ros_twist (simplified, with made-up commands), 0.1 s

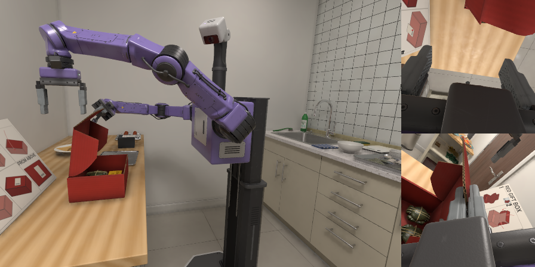R 557 -101 294, 8 100 -5, 61 -1 79, 6. L 609 154 322, 0 0 -100, -100 1 0, 94. Base. Camera 387 890 379, -28 -94 -18, -96 28 3

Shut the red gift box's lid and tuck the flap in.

right_twist: {linear: {x: -0.026, y: 0.001, z: -0.044}, angular: {x: -0.02, y: -1.05, z: -0.01}}
right_gripper: {position: 0.000}
left_twist: {linear: {x: -0.013, y: -0.064, z: -0.006}, angular: {x: 0.00, y: 0.00, z: 0.00}}
left_gripper: {position: 0.083}
cmd_vel: {linear: {x: 0.000, y: 0.000}, angular: {z: 0.00}}
